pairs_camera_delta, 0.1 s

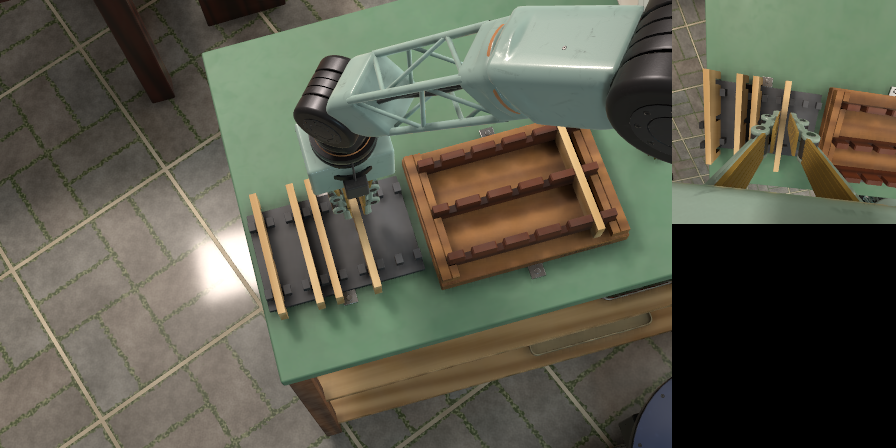R 30 -34 1392, 8 34 94, 96 -27 1, 18. Camera 2228, -7 -34 -94

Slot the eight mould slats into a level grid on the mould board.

position x=+0 y=+0 z=-1 rotation rx=+0.0 ry=-0.7 rz=+0.2
